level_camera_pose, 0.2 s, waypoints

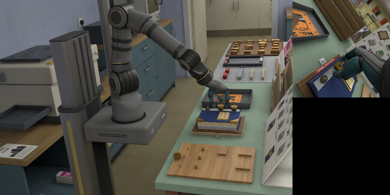R 228 516 1262, -2 100 0, 100 2 -6, 18, tips 13 18 104, 13 61 105, 5 37 62. Base. Camera 588, -3 34 94, 99 10 0
R557629566498600500600502494018t500500500i500500500m500500500 B500500500

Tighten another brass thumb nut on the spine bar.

R558629566500600500589500546018i500499500
